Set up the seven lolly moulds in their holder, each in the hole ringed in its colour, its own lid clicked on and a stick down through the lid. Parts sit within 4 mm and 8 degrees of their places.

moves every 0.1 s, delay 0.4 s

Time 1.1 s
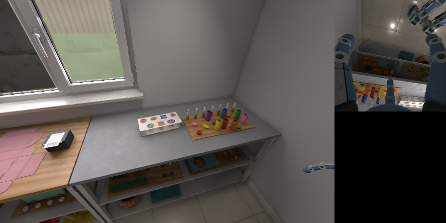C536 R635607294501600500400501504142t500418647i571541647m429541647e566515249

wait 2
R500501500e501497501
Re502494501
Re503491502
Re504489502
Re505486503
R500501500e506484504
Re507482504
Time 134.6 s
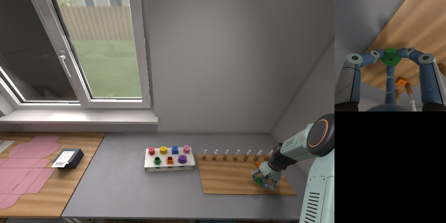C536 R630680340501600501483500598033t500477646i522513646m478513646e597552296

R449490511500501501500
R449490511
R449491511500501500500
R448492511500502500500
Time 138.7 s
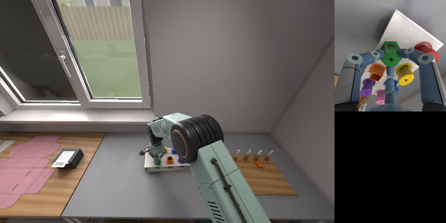C536 R485673370499600501495499600032t500478646i521513645m478513646e518560307

hold
R500505500t500517493i479488489m521487489
R500503500t500506498i492496497m508495497
R500500500t500499500i501500500m499500500
R501497500t500497500i502501500m498501500
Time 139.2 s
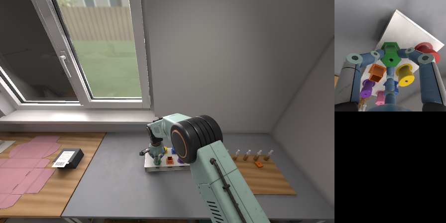C536 R484674370499600502495498600032t500478646i521513645m479513645e518561307

R501493501t500495500i504502500m496502500
R503488501t500491500i507504500m494504500
R512481501500499500500i505503500m495503500
R523475502m498501500
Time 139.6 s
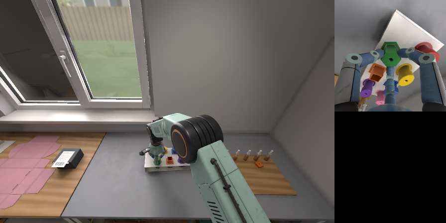C536 R485673370499600501495499600035t500476646i523513646m477513646e518560307

R535476503500499500500i501500500
R544480503500498500500i500500501
R550484504500497500500
R551488504500496499500
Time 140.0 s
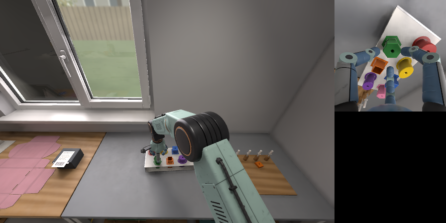C536 R488667370499600502494498600050t500467646i528517646m471517646e520557305

R551492504500496499500
R551493504500496499500m500500501
R551495505500496499500
R552496505500496499500
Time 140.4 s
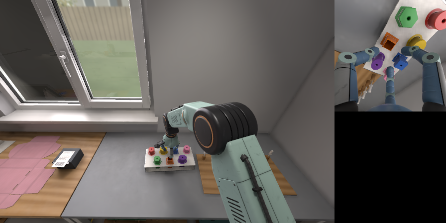C536 R508658372499600502490498600050t500467646i529517647m471516646e531548303

R552498504500496499500
R552499504500497499500
R552499504500497499500
R552500505500496499500
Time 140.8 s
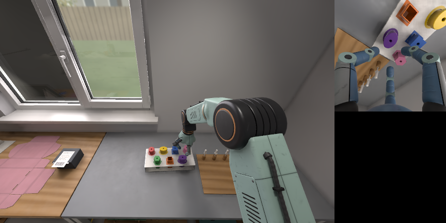C536 R530656374499600502484498599051t500467646i529517647m471516647e542544302

R551501505500496499500
R552501504500496499500
R552502504500496499500
R552502504501496499500
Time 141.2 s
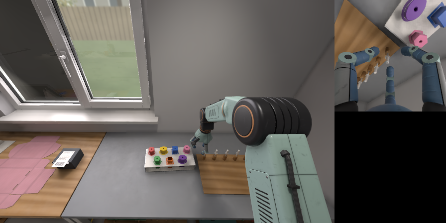C536 R554655375500600502479498598050t500467646i529517647m471516647e552543303

R552503505501496499500
R552504505500496500500
R552505505500497500500
R552505504501497499500
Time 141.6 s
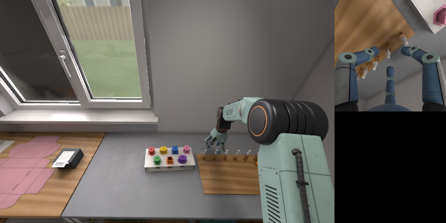C536 R576656377501600502472498596050t500467646i529517647m471516647e563545304

R552505504501496499500
R552506505500496499500
R552508505500497499500
R551509504501497499500
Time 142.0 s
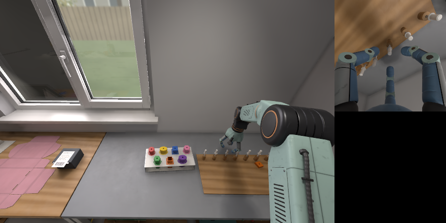C536 R599657379500600503467498594050t500467646i529517647m471516647e574551306

R546509503
R537509503500499499500
R524509502
R513508501
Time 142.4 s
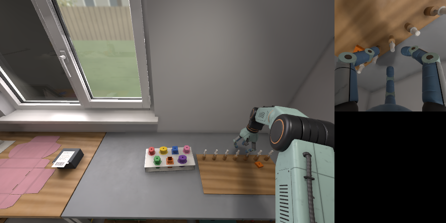C536 R622660381501600503462498592050t500467646i529517647m471516647e586560308

R505505501
hold
R500500500
hold
